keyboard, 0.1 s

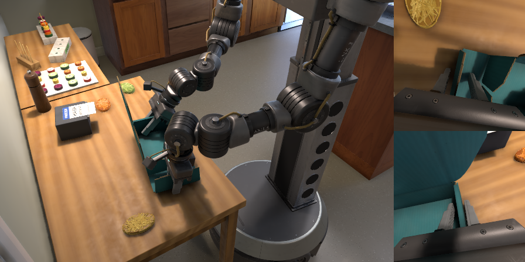R -192 681 815, -65 72 -24, -34 0 94, 25. L -81 687 580, -17 98 6, -34 -12 93, 43. Base. Camera 707, -1 65 76, 100 2 0

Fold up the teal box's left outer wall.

L> f1 x3
